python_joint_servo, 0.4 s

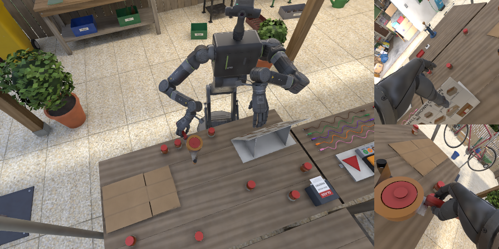R joints 19 52 -26 119 18 -105 94, 411 -380 137, 8 3 -100, 46 -89 1, 16, tips 16 39 123, 24 70 125, 4 70 123, -9 32 72, -19 33 76. L joints 91 11 -61 91 52 -108 65, 504 -9 421, 0 0 -100, -100 0 0, 96, tips 15 12 123, 21 -106 124, 4 -106 125, -13 -107 122, -28 -104 102. Torso joints 376. Base. Camera 1069 -350 1281, -54 -1 -84, 7 100 -5
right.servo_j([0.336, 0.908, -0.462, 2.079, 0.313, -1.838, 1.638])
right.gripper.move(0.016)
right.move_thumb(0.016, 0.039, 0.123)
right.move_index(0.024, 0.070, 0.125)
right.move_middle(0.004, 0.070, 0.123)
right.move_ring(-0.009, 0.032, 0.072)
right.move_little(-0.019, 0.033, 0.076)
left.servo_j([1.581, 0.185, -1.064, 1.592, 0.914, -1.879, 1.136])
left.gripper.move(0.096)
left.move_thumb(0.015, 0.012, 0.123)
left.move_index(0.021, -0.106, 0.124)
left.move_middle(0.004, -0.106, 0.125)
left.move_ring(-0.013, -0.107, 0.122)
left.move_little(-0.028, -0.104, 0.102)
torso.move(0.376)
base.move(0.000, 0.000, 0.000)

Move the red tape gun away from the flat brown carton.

right.servo_j([0.046, 1.092, -0.359, 2.324, 0.369, -1.791, 1.805])
right.gripper.move(0.002)
right.move_thumb(0.019, 0.063, 0.110)
right.move_index(0.022, 0.056, 0.121)
right.move_middle(0.005, 0.058, 0.119)
right.move_ring(-0.009, 0.032, 0.073)
right.move_little(-0.017, 0.033, 0.075)
left.servo_j([1.580, 0.186, -1.065, 1.589, 0.914, -1.877, 1.134])
